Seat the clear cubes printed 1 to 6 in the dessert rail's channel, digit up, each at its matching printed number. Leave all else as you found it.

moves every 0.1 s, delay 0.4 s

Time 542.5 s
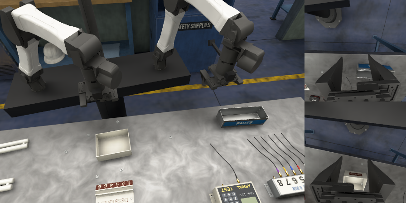C550 R451636372501600500597499526075 L560636388501600500597499526075

hold
R497500498500501500500 L497500499499501500500
R493499496500502500500 L491501497498502500494
R484498491499503500500 L481503494496503500500
R474498485499505500500 L470504489493505500494
R464499478499507500500 L460505485491507501500
R456499474498509499500 L451506481489508501495
R452499472498509499500 L446507480488509501500
R450498471498509500500 L445508479488510500494
R449498471498509500500 L446509480488510500500
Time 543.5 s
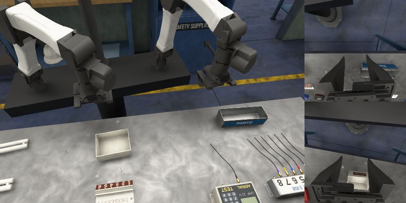C550 R445636369500600500598500522075 L554637387501600496598500522063

R448498472498510500500 L446509480488509501494
R448498472498510500500 L445509481488509501500
R449497471498510500500 L443509481487510501494
R450497472498509500500 L444509482488510501500
R449498472498509500500 L445510481488509501494
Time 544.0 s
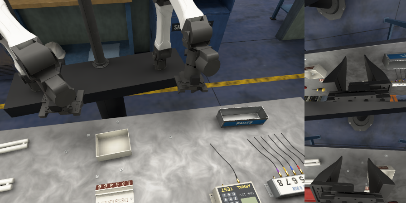C550 R423635357500600498600500507075 L530640377498597478600503506052

R450499473499509500500 L445510481488509501500
R453498474499509500500 L445508480487509501494
R460497477498508500500 L445507480487509501500
R467498481499506500500 L445508481488509500496
R475499486499504500500 L446509482489509500500
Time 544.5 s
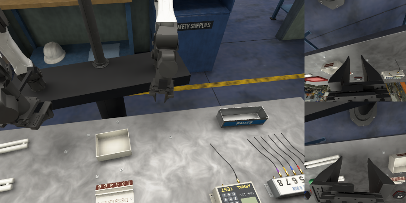C550 R400634344500600495600500491075 L505645369492591460599505490034

R483499491500503500500 L450509483489509501497
R490500495 L457509485490508501500
L464509488492506500500
R499500499500500500500 L474508491495504500500
L483507494497502500500
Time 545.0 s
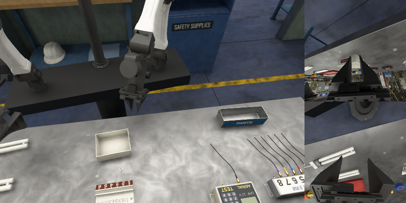C550 R382633334499600493598499480075 L479648360484582445597502474024

L491504495498501501500
hold
L498500498
hold
hold
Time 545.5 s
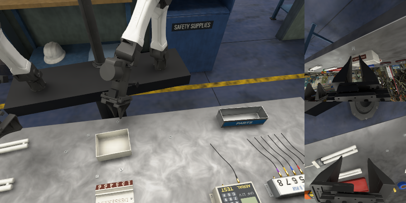C550 R380633332499600493597500478075 L464652355478576439594499465021

L499502499
L499504499
L499507500499499501500
L499510501
L499512501
L499511500
L499509499
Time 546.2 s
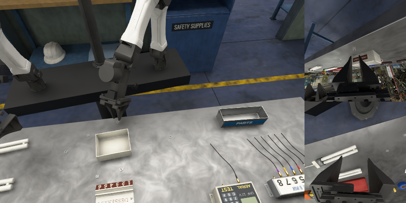C550 R380633332499600493597500478075 L463653354477575438593499464021

L500506499
L500504499
hold
hold
hold
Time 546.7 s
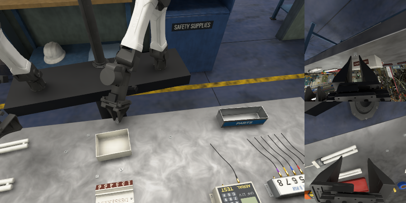C550 R380633332499600493598500478075 L463658355477575438593499464021

L501501497
L501501495499499500479
hold
hold
hold
hold
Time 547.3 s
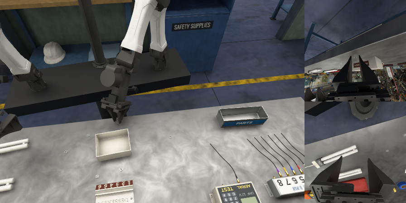C550 R380633332499600493597500478075 L463659354477575438594499465021

hold
L500494497
L500487497
L500476496500499500500
L502467492500498500500
L505464480500495500500
L508466468501491500500
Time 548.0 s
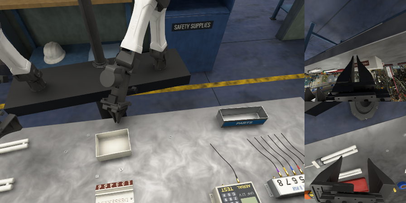C550 R380633332499600493597500478075 L463658353477574437594499465008

L510475457501488501500
L511487451501487501500
L513497447501486501500
L514502445502486501500
L514507446502485501500
